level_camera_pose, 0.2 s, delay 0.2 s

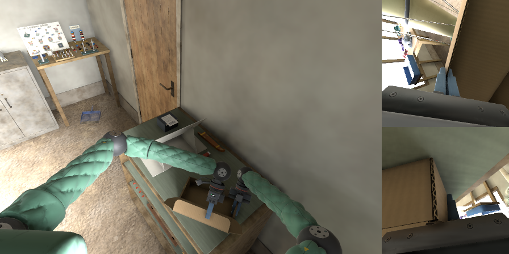R 275 1098 537, -23 77 -59, 93 0 -37, 9. L 116 954 448, -26 69 -67, 26 72 65, 2. Base. Camera 1135, 3 68 73, 100 -4 0
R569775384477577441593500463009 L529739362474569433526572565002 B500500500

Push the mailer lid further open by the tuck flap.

R569776383476574438593500463000 L532730369481585452532552579000
